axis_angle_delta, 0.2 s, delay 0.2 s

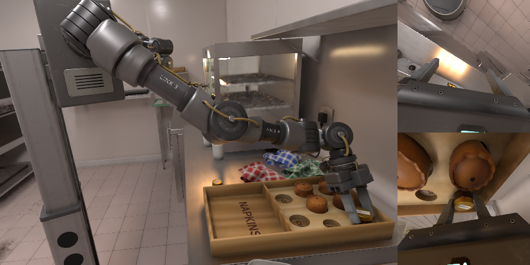R 605 -605 42, -2 -50 -87, 100 -4 0, 43. L 416 324 225, 0 0 -100, 0 100 0, 110. Base. Camera 32 -913 456, 39 87 -30, 90 -43 -7

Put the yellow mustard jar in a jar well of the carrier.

right position: 0.0 0.0 0.3; gripper: 5.8
left position: 0.0 0.0 0.0
base: 0.0 0.0 0.0
